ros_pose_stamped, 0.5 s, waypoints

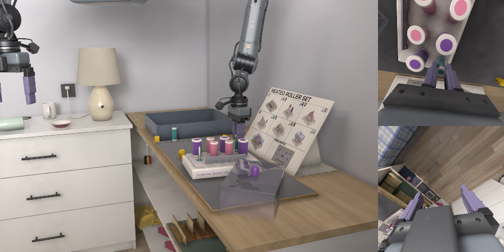R 531 -56 332, 0 0 -100, 0 -100 0, 94. L 30 510 115, 0 0 -100, -86 -50 0, 22. Base. Camera 1366 611 484, -95 -21 -24, -21 98 -1
right_pose: {position: {x: 0.5314, y: -0.0563, z: 0.3321}, orientation: {x: 1.000, y: 0.000, z: 0.000, w: 0.000}}
right_gripper: {position: 0.0940}
left_pose: {position: {x: 0.0298, y: 0.5101, z: 0.1150}, orientation: {x: 0.867, y: -0.498, z: -0.001, w: 0.000}}
left_gripper: {position: 0.0217}
base: {forward: 0.0000, left: 0.0000, turn_left: 0.000}

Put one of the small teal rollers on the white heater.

right_pose: {position: {x: 0.5308, y: -0.0552, z: 0.3311}, orientation: {x: 1.000, y: 0.000, z: -0.001, w: -0.001}}
left_pose: {position: {x: 0.0298, y: 0.5101, z: 0.1110}, orientation: {x: 0.867, y: -0.498, z: -0.001, w: 0.000}}
left_gripper: {position: 0.0367}
base: {forward: -0.0002, left: 0.0002, turn_left: 0.000}
